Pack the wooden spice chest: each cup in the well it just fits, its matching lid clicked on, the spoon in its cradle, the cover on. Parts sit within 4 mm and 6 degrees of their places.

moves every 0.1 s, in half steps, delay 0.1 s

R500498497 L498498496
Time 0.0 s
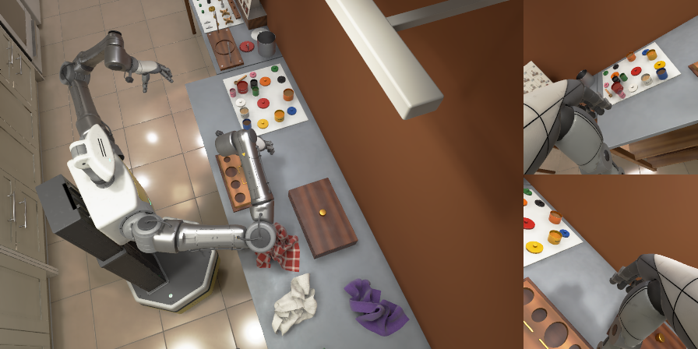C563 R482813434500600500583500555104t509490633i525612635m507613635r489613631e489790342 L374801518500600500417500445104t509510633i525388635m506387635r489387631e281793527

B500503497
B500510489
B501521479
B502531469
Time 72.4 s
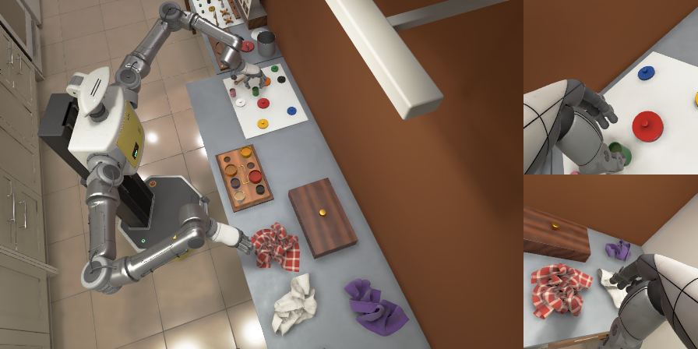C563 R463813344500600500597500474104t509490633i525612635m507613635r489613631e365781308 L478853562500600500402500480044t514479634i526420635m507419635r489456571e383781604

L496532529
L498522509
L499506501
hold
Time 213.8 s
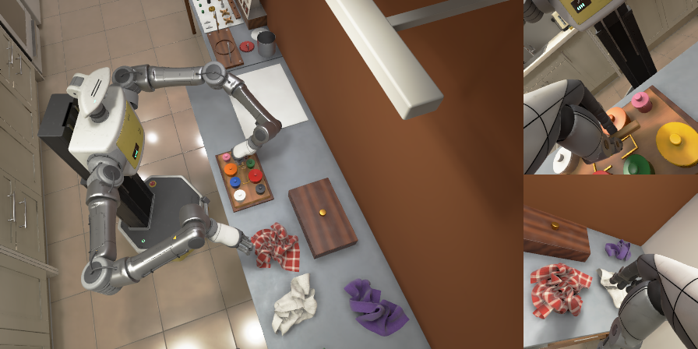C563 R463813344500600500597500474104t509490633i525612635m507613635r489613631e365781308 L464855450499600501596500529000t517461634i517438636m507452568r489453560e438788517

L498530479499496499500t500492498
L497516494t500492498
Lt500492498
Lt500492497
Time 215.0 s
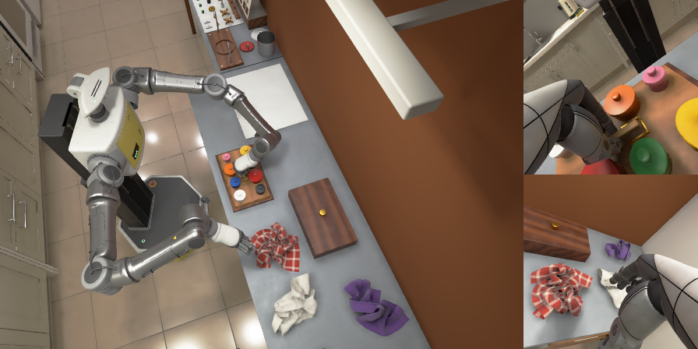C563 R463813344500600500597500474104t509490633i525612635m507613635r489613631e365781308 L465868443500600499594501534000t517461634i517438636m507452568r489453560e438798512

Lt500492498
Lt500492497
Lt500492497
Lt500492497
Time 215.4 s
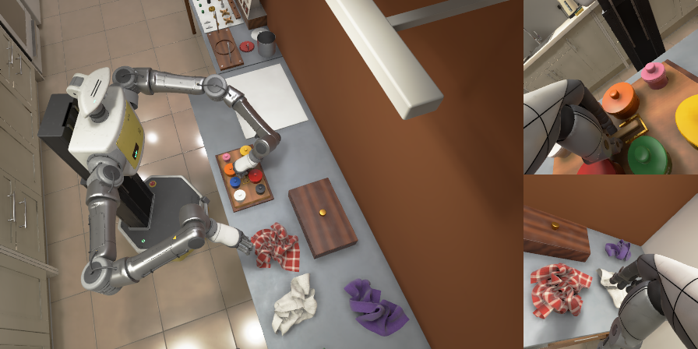C563 R463813344500600500597500474104t509490633i525612635m507613635r489613631e365781308 L465869443500600499594501534000t517461634i517438636m507452568r489453560e438798512

Lt500496499i501504499
L497500503500498500500t500500501i500501500
Lt500501500i500499500
hold
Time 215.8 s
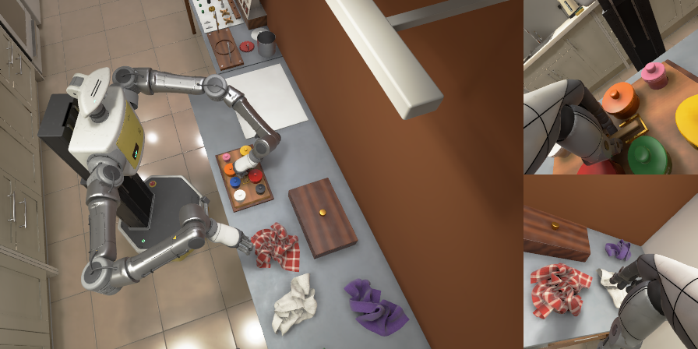C563 R463813344500600500597500474104t509490633i525612635m507613635r489613631e365781308 L465869443500600499594501534000t517461634i517438636m507452568r489453560e438798512

Lt500501500i500498500
Lt500501500
Lt499503500i499496500
Li499495500
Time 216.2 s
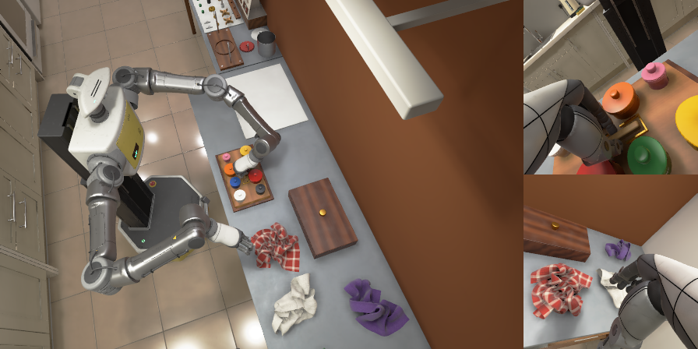C563 R463813344500600500597500474104t509490633i525612635m507613635r489613631e365781308 L465869443500600499594501535002t516463634i517437635m507452568r489453560e438799512

L497490503
L497470503500502500500t499503500i499496500
L496444502t500501500i500499500m500500502r500502504
L496424502i500501500m500500505r500503507
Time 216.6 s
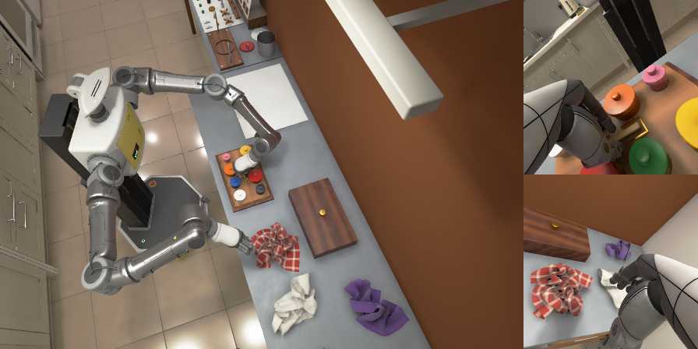C563 R464813344500600500597500474104t509490633i525612635m507613635r489613631e365781308 L465866443500600499594501534008t516466634i516432635m507452568r489453560e438797512

L499418501t500499500m500503507r500503508
L499428501m500501508r500502507
L497450503500508500500m500499505
L497478503500524500500m500499504r500500503
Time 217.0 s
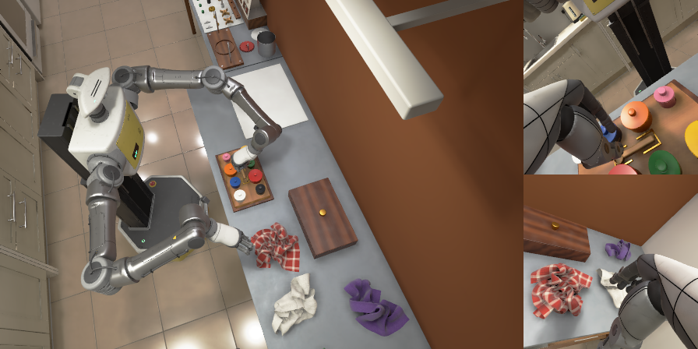C563 R463813344500600500597500474104t509490633i525612635m507613635r489613631e365781308 L465852443500600499594500534007t516466634i517433635m507454574r489456567e438788514

L497496503500542500500
L497500500500558500500
L497498500501572499500m499500502
L496498502501584499500
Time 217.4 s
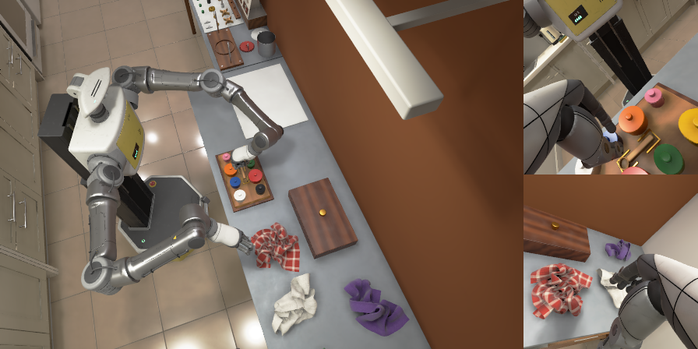C563 R463813344500600500597500474104t509490633i525612635m507613635r489613631e365781308 L465848443499600498600501505006t516466634i517433635m507453579r489457571e438786505

L496498502501592499500
L496498502501594499500
L496498502501592496500
L497498503501594496500
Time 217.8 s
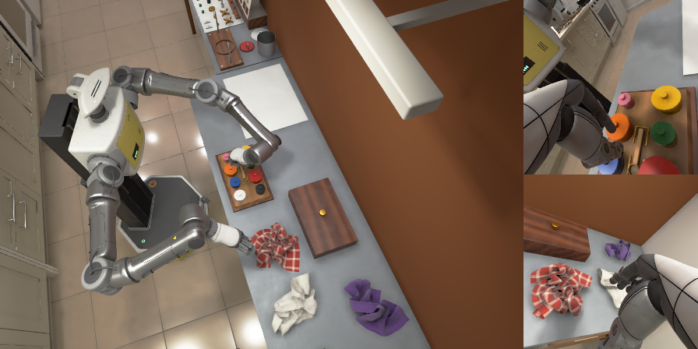C563 R463813344500600500597500474104t509490633i525612635m507613635r489613631e365781308 L465848443499600498582500442006t516466634i517433635m506453580r489456571e435782492

L497498503501594499500
L497498503501594499500
L497498503500594497500
L497498503500592497500
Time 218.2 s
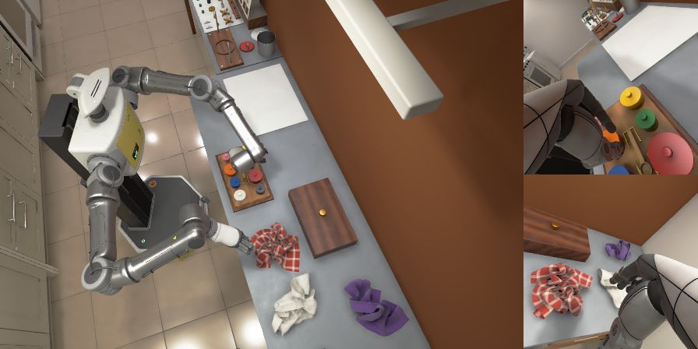C563 R463813344500600500597500474104t509490633i525612635m507613635r489613631e365781308 L465848443499600498524499403006t516466634i517433635m506453580r489456571e432772489

L497496503500592497500e492448520
L497496503500592497500
L497496503500592497500
L497498503500592500500
